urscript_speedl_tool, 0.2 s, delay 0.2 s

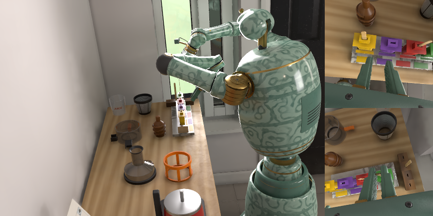R 4 785 1942, -56 83 0, 0 -1 100, 9. L 66 866 1762, -55 83 6, 10 0 99, 23. Base. Camera 1040, -5 46 89, 99 10 0

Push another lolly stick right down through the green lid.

speedl(in_tool([0.000, 0.000, 0.000, 0.00, 0.00, 0.00]), a=5) # right
rq_move(236) # right
speedl(in_tool([0.000, 0.000, 0.000, 0.00, 0.00, 0.00]), a=5) # left
rq_move(201) # left
set_base([0.000, 0.000, 0.00])
